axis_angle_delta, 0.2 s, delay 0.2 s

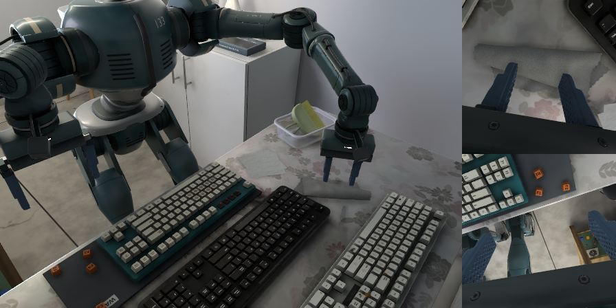R 375 -319 198, 0 0 -100, 0 -100 0, 110. L 600 226 54, 0 0 -100, -81 -58 0, 50. Base. Camera 912 -395 599, -61 53 -59, 66 75 0

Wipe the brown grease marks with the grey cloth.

right position: 0.0 0.0 0.0
left position: 0.0 -0.1 -2.9; rotation: -0.65 -0.76 -0.02 0.5
base: 0.0 0.0 0.0
